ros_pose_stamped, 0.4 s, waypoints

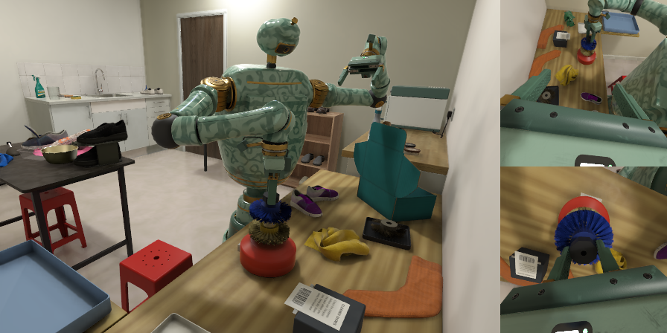R 454 -247 207, 0 0 -100, -85 53 0, 44. L 312 201 505, 30 -74 -60, -94 -32 -8, 110. Base. Camera 1029 -668 527, -81 49 -32, 51 86 3
right_pose: {position: {x: 0.4541, y: -0.2475, z: 0.2067}, orientation: {x: 0.485, y: -0.874, z: 0.001, w: 0.001}}
right_gripper: {position: 0.0443}
left_pose: {position: {x: 0.3125, y: 0.2010, z: 0.5054}, orientation: {x: 0.716, y: -0.537, z: 0.382, w: 0.230}}
left_gripper: {position: 0.1100}
base: {forward: 0.0000, left: 0.0000, turn_left: 0.000}

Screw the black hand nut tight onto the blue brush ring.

right_pose: {position: {x: 0.4545, y: -0.2474, z: 0.2062}, orientation: {x: 0.381, y: -0.925, z: 0.002, w: 0.002}}
right_gripper: {position: 0.0583}
left_pose: {position: {x: 0.3129, y: 0.2010, z: 0.5053}, orientation: {x: 0.716, y: -0.537, z: 0.382, w: 0.230}}
